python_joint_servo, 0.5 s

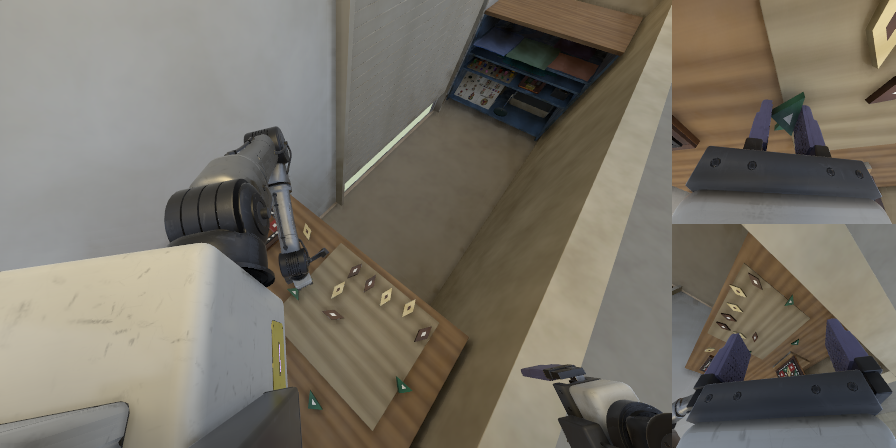R joints 84 29 -79 107 88 -99 78, 480 -80 1244, 0 0 -100, 0 -100 0, 94. L joints 6 66 -88 132 8 -66 -76, 86 279 884, 1 0 -100, 30 -95 0, 30. Torso joints 538. Base. Camera 170 63 1668, 8 46 -88, 99 -16 0
right.servo_j([1.471, 0.504, -1.383, 1.875, 1.528, -1.729, 1.359])
right.gripper.move(0.094)
left.servo_j([0.103, 1.153, -1.536, 2.305, 0.140, -1.154, -1.333])
left.gripper.move(0.030)
torso.move(0.538)
base.move(0.000, 0.000, 0.000)

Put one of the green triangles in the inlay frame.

left.servo_j([-0.091, 1.409, -1.551, 2.213, -0.112, -0.805, -1.014])
left.gripper.move(0.000)
